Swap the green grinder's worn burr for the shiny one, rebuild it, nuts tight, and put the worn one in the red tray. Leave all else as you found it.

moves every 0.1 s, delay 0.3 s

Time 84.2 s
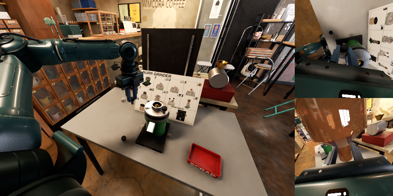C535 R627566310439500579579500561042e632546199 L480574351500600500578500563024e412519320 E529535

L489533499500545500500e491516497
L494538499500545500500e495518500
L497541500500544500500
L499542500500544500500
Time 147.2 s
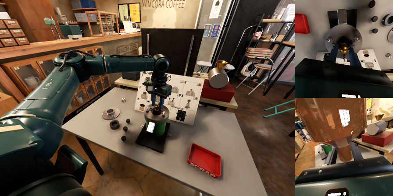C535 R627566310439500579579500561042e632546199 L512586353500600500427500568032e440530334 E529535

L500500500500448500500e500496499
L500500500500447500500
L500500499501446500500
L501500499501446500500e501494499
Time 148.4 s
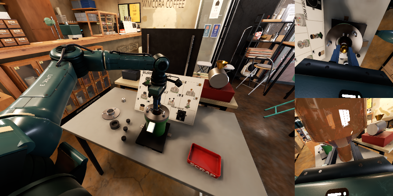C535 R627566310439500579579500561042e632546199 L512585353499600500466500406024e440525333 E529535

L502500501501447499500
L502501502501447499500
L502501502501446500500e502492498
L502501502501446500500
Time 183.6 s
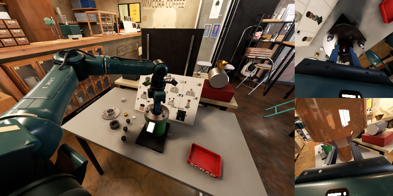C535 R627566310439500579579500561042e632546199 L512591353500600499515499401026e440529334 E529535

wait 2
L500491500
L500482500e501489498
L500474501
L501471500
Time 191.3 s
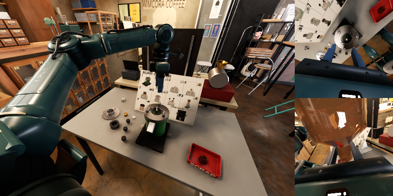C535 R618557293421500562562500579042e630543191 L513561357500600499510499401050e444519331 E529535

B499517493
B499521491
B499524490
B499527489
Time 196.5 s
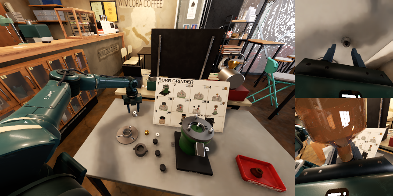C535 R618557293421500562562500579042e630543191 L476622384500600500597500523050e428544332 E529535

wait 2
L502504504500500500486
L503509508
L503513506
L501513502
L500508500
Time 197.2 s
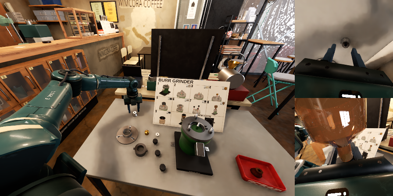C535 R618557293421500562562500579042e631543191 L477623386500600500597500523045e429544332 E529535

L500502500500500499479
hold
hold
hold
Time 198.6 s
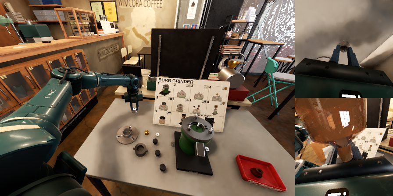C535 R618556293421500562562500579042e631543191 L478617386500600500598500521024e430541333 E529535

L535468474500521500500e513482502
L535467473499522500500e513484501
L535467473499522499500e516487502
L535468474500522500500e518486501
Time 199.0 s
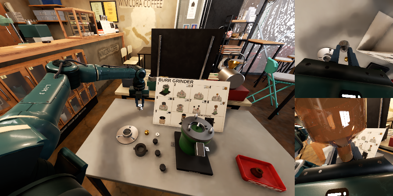C535 R618557293421500562562500579042e631543191 L490603377500600501600500495024e431535333 E529535

L536469473500522500500e522485501
L536470472499522500500e524484500
L538474472499522500500
L539478471500523500500
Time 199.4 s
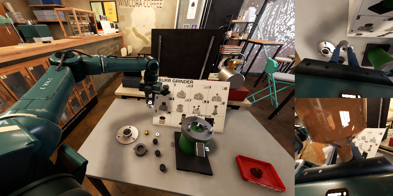C535 R618557293421500562562500579042e631543191 L506589366500600500593500462024e438529333 E529535

L540483469500523500500
L542486468500522499500
L543492467500522499500e537494495
L543496467500522500500e539496493
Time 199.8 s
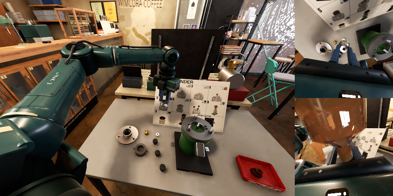C535 R618557293421500562562500579042e630543191 L522578353500600500574500433024e450523333 E529535

L542498468500522500500e540498491
L540500469499521499500e539501490
L533504474500517499500
L524507481500512500500
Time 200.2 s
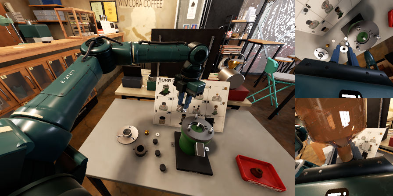C535 R618557293421500562562500579042e630543191 L541573339500600500547500412024e467521331 E529535

L513511490500506500500
L504513497500502499500
L500509499
hold
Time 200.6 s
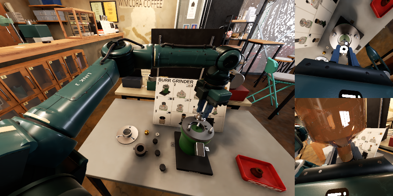C535 R618557293421500562562500579042e630543191 L556575328500600500522500403024e481522328 E529535

L500499500
hold
hold
hold
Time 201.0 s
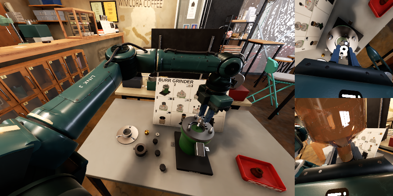C535 R618557293421500562562500579042e630543191 L557579327501600500521500402024e482524328 E529535

hold
L499500500
L497500501
L495501502
L495501501500499501500
L496502501
L498504500
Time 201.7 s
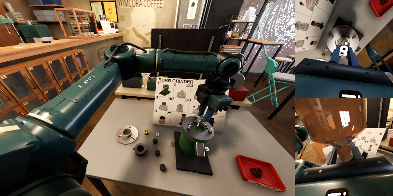C535 R618557293421500562562500579042e630543191 L557579327501600500521500402024e482524328 E529535

L499505500
L500505500
L500505500
L500505500
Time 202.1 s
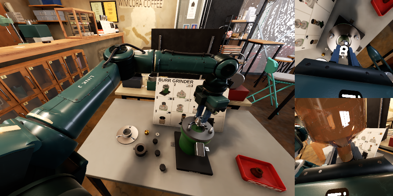C535 R618557293421500562562500579042e630543191 L555580327500600500521500402024e481524329 E529535

L500505500
L500505500
L500505500
L500504500
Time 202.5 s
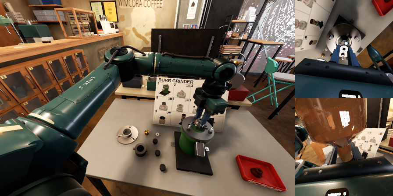C535 R618557293421500562562500579042e630543191 L555583328500600500522500402024e481526329 E529535

L500504500
L500505499e500499500
L499505499
L500505499
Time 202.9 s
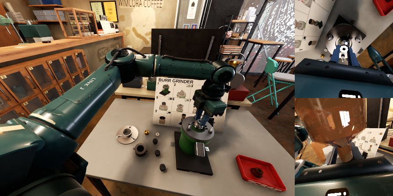C535 R618557293421500562562500579042e630543191 L555585328500600500522500402024e481527329 E529535

L500506499
L500505499
L500505499
L500505499
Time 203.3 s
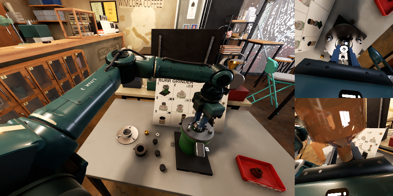C535 R618557293421500562562500579042e630543191 L555588328500600500522500402024e481528329 E529535

L500505499
L500505499
L500505499
L500505499
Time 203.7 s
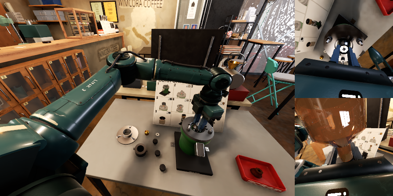C535 R618557293421500562562500579042e631543191 L555590328500600500522500402024e481529329 E529535

L500500500500500500500
hold
hold
hold
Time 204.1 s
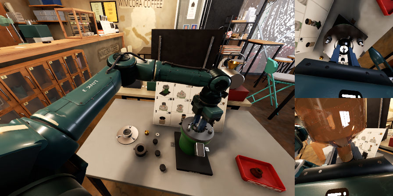C535 R618557293421500562562500579042e631543191 L555591328500600500522500402024e481530330 E529535

hold
hold
L500500499500500500510
L500500499499500500509
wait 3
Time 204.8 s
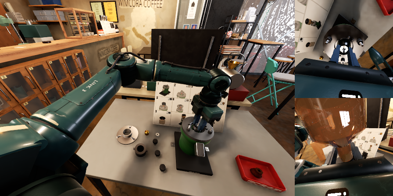C535 R618557293421500562562500579042e631543191 L555591328500600500522501402025e481530330 E529535

hold
L500492500
L500483500
L500475500
L500472501501500500513
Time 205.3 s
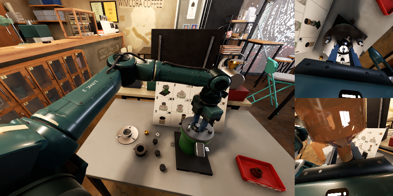C535 R618557293421500562562500579042e630543191 L555591327500600500522500402033e481530330 E529535

L497471502
L493473504500500500500
L481483509e481490504
L469493514e469493508
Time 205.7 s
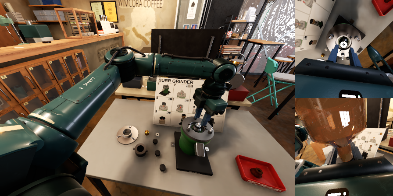C535 R618557293421500562562500579042e630543191 L555582328500600500522500402033e481526329 E529535

L460499518e460499510
L455501520e456502509
L453503521e454502506
L454507520
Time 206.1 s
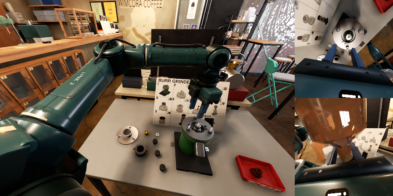C535 R618557293421500562562500579042e630543191 L547574331500600500522500402046e472522331 E529535

L458518518
L464530516
L475540511
L485546506
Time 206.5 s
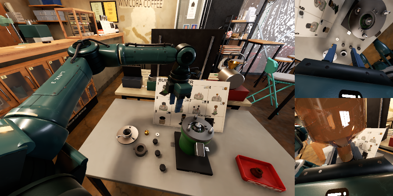C535 R618557293421500562562500579042e631543191 L527575340500600500522500402046e452523333 E529535

L492550503e494518502
L496550500
L499546499
L499541500
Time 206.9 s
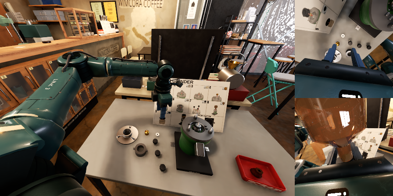C535 R618557293421500562562500579042e631543191 L515592345500600500522500402046e441532334 E529535

L499532500
L500525500
L500521500
L500520500
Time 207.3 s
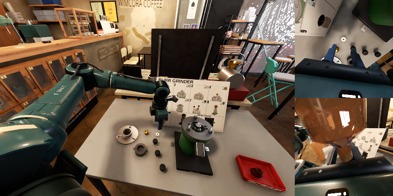C535 R618557293421500562562500579042e630543191 L514612345500600500522500402046e442540335 E529535

L500518500e502507500
L500515499e502505500
L500508500e501502500
hold
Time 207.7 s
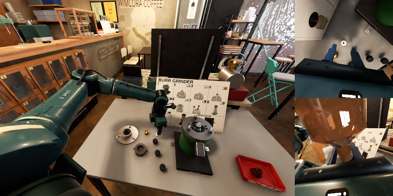C535 R618557293421500562562500579042e630543191 L514623345499600500522500402046e444545336 E529535

hold
hold
hold
hold
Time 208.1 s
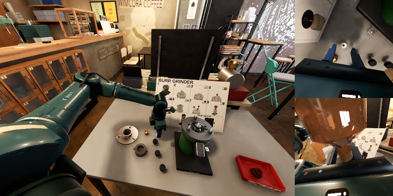C535 R618557293421500562562500579042e630543191 L514627345500600500522500402046e444547336 E529535

hold
L500506500500500499486
L500511501
L500513501
L501510500
L500506500
hold
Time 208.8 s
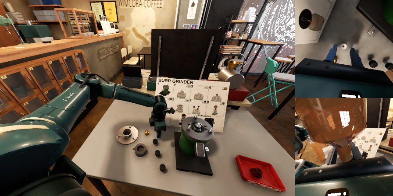C535 R618557293421500562562500579042e631543191 L514630346500600500522500402036e444548336 E529535

hold
L500500500500500500478
hold
hold
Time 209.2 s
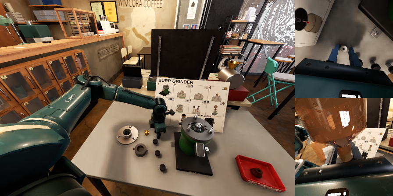C535 R618557293421500562562500579042e631543191 L514633346500600500522500402032e445550336 E529535

hold
hold
hold
hold
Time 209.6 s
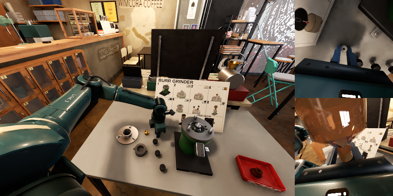C535 R618557293421500562562500579042e630543191 L514633346500600500522500402019e445550336 E529535

hold
L500491500
L500482500
L500475500
L500471500e497483501
L500469501
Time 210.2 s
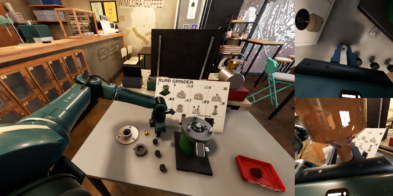C535 R618557293421500562562500579042e630543191 L514630346500600500522500402018e445549336 E529535

L499468501
L500462500
L501455500
L502450500
